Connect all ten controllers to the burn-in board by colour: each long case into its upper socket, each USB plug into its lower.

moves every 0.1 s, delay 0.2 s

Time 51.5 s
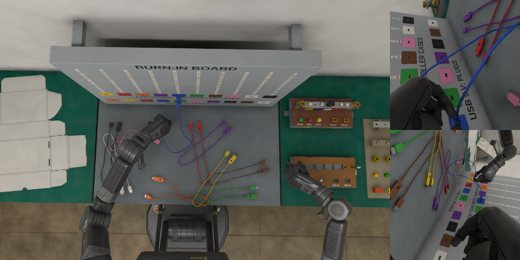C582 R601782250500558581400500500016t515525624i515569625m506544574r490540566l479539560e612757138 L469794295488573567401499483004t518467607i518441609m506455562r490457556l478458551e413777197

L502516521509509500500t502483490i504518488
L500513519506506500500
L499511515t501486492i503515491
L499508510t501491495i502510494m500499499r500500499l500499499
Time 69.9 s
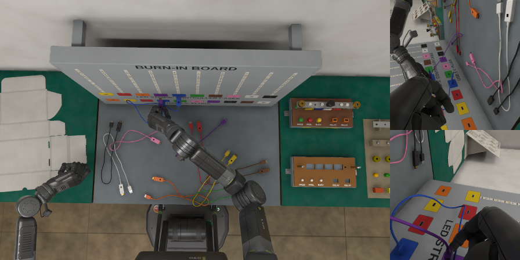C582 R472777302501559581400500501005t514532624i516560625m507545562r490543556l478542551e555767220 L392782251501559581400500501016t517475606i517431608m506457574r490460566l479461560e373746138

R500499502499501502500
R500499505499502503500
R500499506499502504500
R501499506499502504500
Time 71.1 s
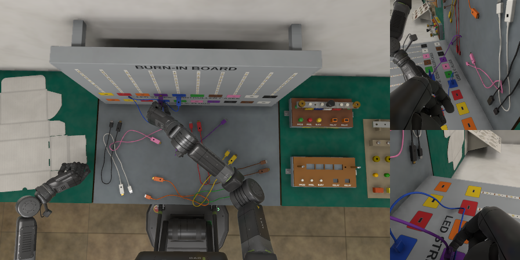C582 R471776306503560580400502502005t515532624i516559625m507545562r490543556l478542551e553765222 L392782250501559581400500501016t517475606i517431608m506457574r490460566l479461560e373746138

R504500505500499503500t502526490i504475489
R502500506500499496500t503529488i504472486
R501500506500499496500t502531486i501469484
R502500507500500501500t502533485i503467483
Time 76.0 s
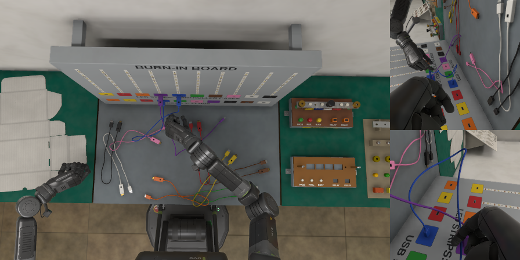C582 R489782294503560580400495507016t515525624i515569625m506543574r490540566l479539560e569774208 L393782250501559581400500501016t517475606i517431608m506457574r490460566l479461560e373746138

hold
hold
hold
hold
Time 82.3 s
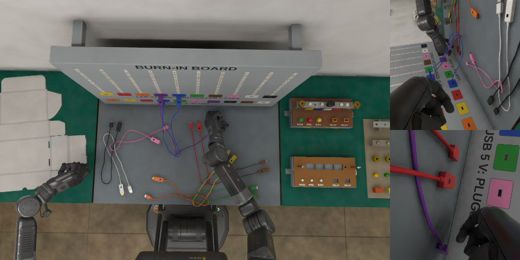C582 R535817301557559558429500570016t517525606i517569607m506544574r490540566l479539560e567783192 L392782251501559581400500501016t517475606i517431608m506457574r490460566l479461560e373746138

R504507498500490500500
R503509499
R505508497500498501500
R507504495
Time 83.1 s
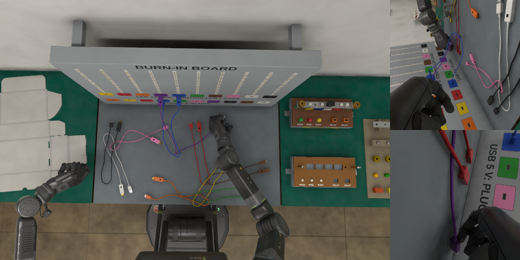C582 R539820299547559566418500558016t517525606i517569607m506544574r490540566l479539560e579780190 L392782250501559581400500501016t517475606i517431608m506457574r490460566l479461560e373746138

R497493503
R488489508i500500501
R488489508
R495496504
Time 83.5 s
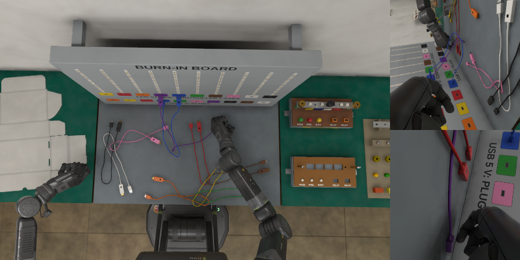C582 R539819298547559566418500558016t517525606i517569607m506544574r490540566l479539560e581780189 L393782250501558581400500501016t517475606i517431608m506457574r490460566l479461560e373746138

hold
hold
hold
R502502499500505500500t500502500i500498499
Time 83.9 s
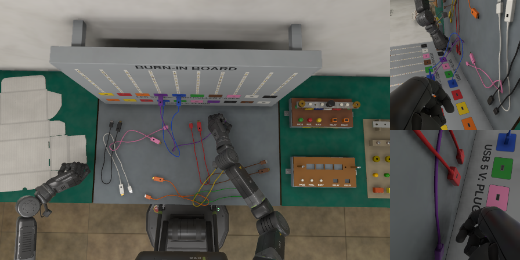C582 R537817300547559566418500558016t517525606i517569608m506544574r490540566l479539560e579779191 L392782251501559581400500501016t517475606i517431608m506457574r490460566l479461560e373746138

R502505498500511500500t500505499i501495498m500500498r500500498l500500498
R501507497500514500500t500502499i500498499m499500500r500500499l500500499
R501507498500514500500t501505499i501495499m500500498r500500498l500500498
R502504499500509500500t500499501i500501501m500500501r500500501l500500501
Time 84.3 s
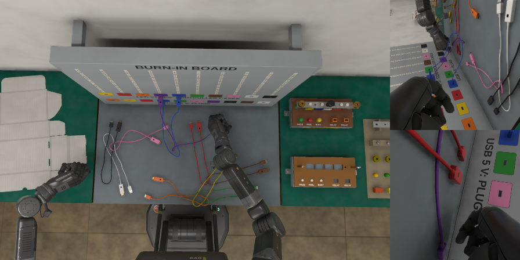C582 R538818299552559562424500565012t517528606i518566607m506544573r490540565l479539559e575781190 L392782250501559581400500501016t517475606i517431608m506457574r490460566l479461560e373746138

Rt500498501
R502500500500501499500m500500502
R501500500
hold
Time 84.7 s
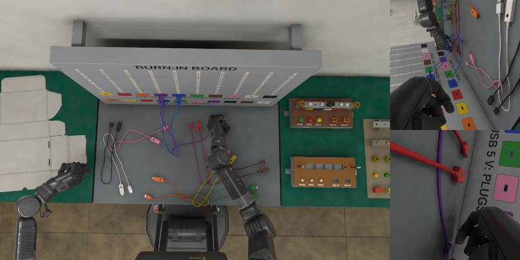C582 R538819298558559556431500573012t517528606i518566608m506543574r490540566l479539559e568784189 L392782250501559581400500501016t517475606i517431608m506457574r490460566l479461560e373746138

hold
hold
hold
R500500501
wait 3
R501505500t500505500i500495500
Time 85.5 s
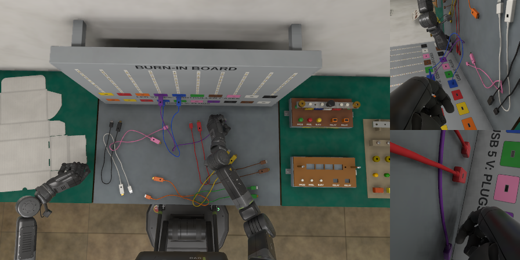C582 R538820298559558555431500573013t517527606i518567608m506543574r490540566l479539560e567784189 L392782250501559581400500501016t517475606i517431608m506457574r490460566l479461560e373746138

R501510500
R501510500499501501500i500495500
Rt500502500i500495500
Ri501495500
R501502499500500500500t501502500i501495500
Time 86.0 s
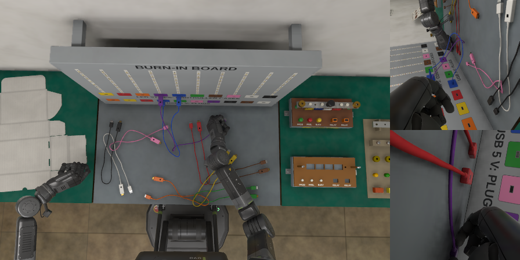C582 R538822298559559555432500573006t517531606i518562608m506543574r490540566l479539560e566784188 L392782250501559581400500501016t517475606i517431608m506457574r490460566l479461560e373746138

Rt500499499i500499499
Rt501502499i501497498m500500499r500500499l500500499
Rt501504497i501494496m500500497r500500497l500500497
Rt501506497i501493496l501500497
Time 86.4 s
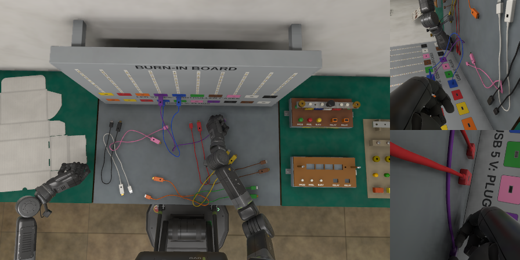C582 R537822298559559555432499573005t517532607i518560609m506543574r490540566l479539560e566784188 L392782250501559581400500501016t517475606i517431608m506457574r490460566l479461560e373746138

Ri501494497m500500497r500500497
Rt501506498i501493497m500500497r500500497l501501498
Rm500500497l500500498
R502499498t501510495i502488494m500500497r500500497l500500498
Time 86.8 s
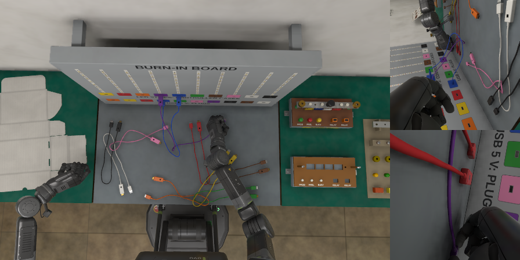C582 R538822298559559555432499573004t517533606i518560607m506543571r490540563l479539557e566784188 L392782250501559581400500501016t517475606i517431608m506457574r490460566l479461560e373746138

R502495494t502516491i503483490m500500497r500500497l500500498
R501489490t502517491m500500497l500501498
R500483487499499500500t502514493i503485492m500500497r500501498l500501498
R501482486496498500500t501509496i500490495m500500497r499501498l500501498
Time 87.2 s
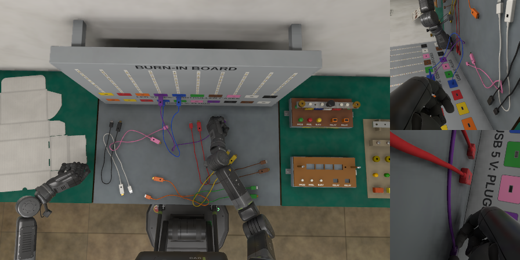C582 R538821297559559555432500573003t517533606i518560608m506544567r491540559l479540554e567784187 L392782251501559581400500501016t517475606i517431608m506457574r490460566l479461560e373746138

R502485488492495500500t501508496i500491495m500501498
R501487491487493500500m500501498r500501499l500501499
R500488492484490499500t501509495i502490494m500501499l500501499
R499488492482488499500r500502499
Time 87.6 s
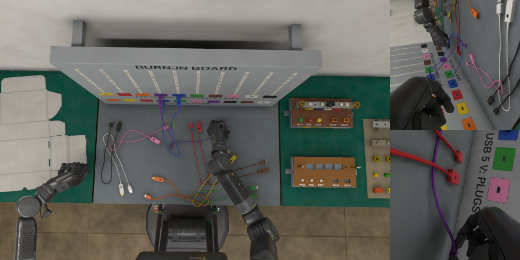C582 R538815292557562554430503571004t518533606i518559608m506544564r490541557l478541552e572784186 L392782250501558581400500501016t517475606i517431608m506457574r490460566l479461560e373746138

R499489491482487499500t501511494i502488493
R499488492484487498500t501513493i503487492
R498487491486485497500t501515492i503485491
R497487491489483498500t501517491i503483490
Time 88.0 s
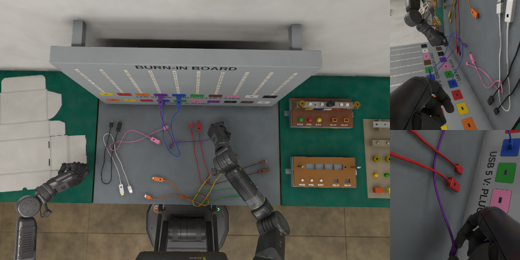C582 R537811288551572547420519557004t518533606i518559608m506545563r490542556l478542551e580779193 L392782251501559581400500501016t517475606i517431608m506457574r490460566l479461560e373746138

R495486490494481499500t502518490i501482488
R493486491500481501500
R492487492506482504500t503516491i502483489
R491489494510484507500t503512494i502487492m500501499r499501499
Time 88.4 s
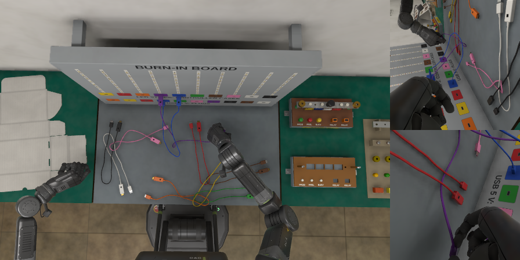C582 R535806284543577547411529534004t517533606i519559609m506545563r490543556l478542551e586773198 L392782251501559581400500501016t517475606i517431608m506457574r490460566l479461560e373746138

R491492496513486509500
R490494500514487510500t502514493i501486491
R490495505514488511500t502516492i500485490m500500501
R492496509513489511500t502517490i500483488
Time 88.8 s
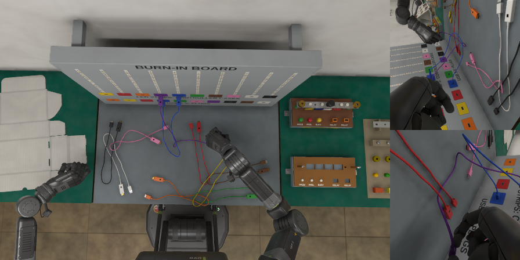C582 R531802282525573564403519516004t518533606i522559609m506546562r490543555l478542551e594771194 L392782250501559581400500501016t517475606i517431608m506457574r490460566l479461560e373746138

R494499512511490510500t503518489i503482488
R497501518509493508500t501515492i503486491
R498502526505496505500t501510495i502490494m500500499
R498503533503498503500t500509495i502491495
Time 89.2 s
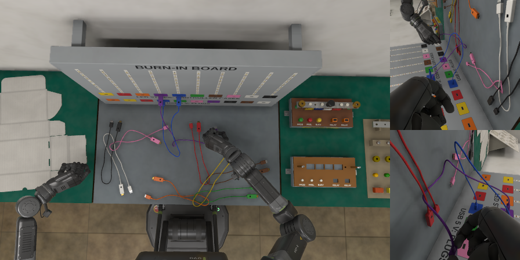C582 R526800285505563578400504503004t518533607i519559609m506546563r489543555l478542551e599769191 L392782250501559581400500501016t517475606i517431608m506457574r490460566l479461560e373746138

R498504536
R500505534
R501505531
R502504525
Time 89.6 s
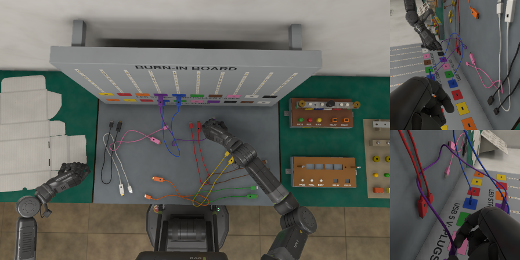C582 R525801297499558581400499499004t518533607i519559609m506546562r489543555l478542551e597766199 L392782250501559581400500501016t517475606i517431608m506457574r490460566l479461560e373746138

R502503520
R501502513
hold
hold
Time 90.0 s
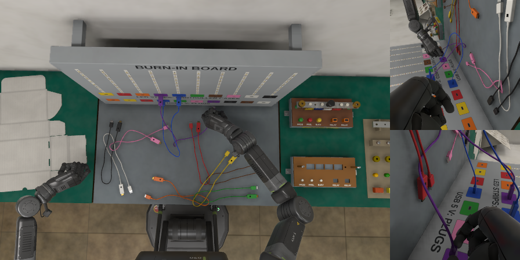C582 R525803307499558581400499499004t518533607i519559609m506546562r489543555l478542551e594762208 L392782251501559581400500501016t517475606i517431608m506457574r490460566l479461560e373746138

hold
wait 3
R502499499
hold
hold
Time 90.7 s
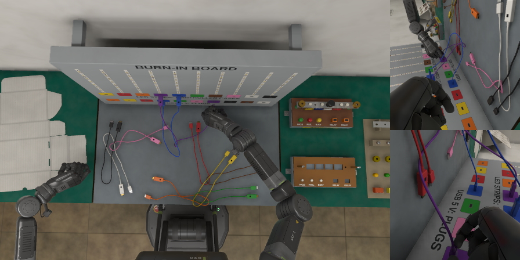C582 R525803309499558581400499499004t518533607i519559609m506546562r489543555l478542551e593762209 L392782251501559581400500501016t517475606i517431608m506457574r490460566l479461560e373746138

R501500500
hold
R501500501
R501499503499500500500
R501499505
R500498506499499499500
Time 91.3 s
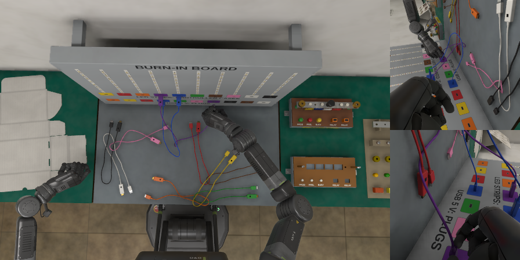C582 R525803309499558581400499499004t518533607i519559609m506546562r489543555l478542551e593762209 L392782251501559581400500501016t517475606i517431608m506457574r490460566l479461560e373746138

R500499505
R501499505
R501500504
R500499504499500497500
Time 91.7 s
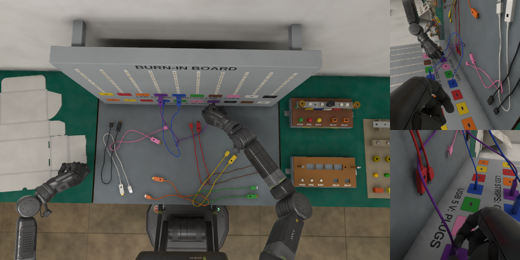C582 R525803311499559581400500498004t518533607i519559609m506546562r489543555l478542551e592761211 L392782251501559581400500501016t517475606i517431608m506457574r490460566l479461560e373746138

R500499504499500494500
R501499504499500491500
R501499504499500491500i501490494m500500501
R501500504499499499500t501511495i502488493
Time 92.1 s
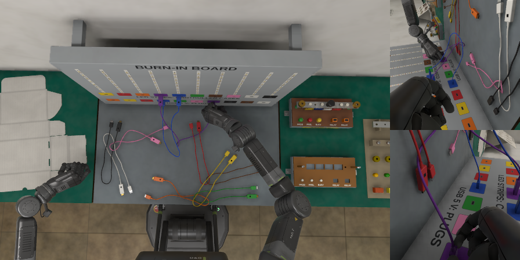C582 R525803312501560580400503498004t518533607i519559609m506546562r489543555l478542551e591760213 L392782251501559581400500501016t517475606i517431608m506457574r490460566l479461560e373746138

R502499505499499507500t501513494i503487492
R503500505499500506500t500515492i503485491
R502500504499500500500t500517491i501484490
Rt501518490i500483489
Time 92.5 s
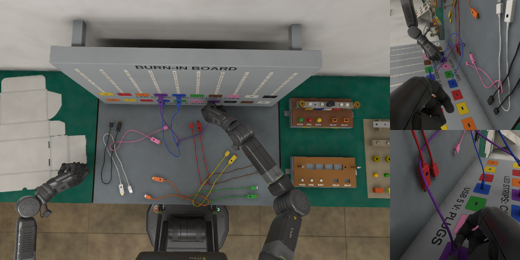C582 R525803313502561579400506497004t519533606i520559608m506546563r489543555l478542551e591759214 L392782250501558581400500501016t517475606i517431608m506457574r490460566l479461560e373746138

R501499504
hold
hold
R502497505495501500500
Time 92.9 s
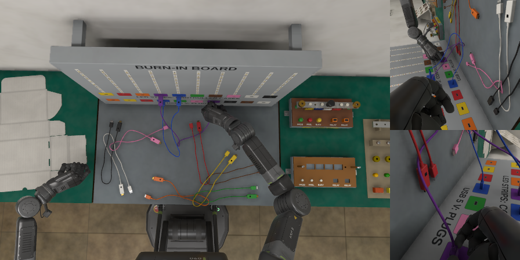C582 R525803313502562578400506497004t518533607i518559608m506546563r489543555l478542551e590759214 L392782250501558581400500501016t517475606i517431608m506457574r490460566l479461560e373746138

R502496507492501500500
R502498507497500500500
R502501506507500500500
R502504505513500500500
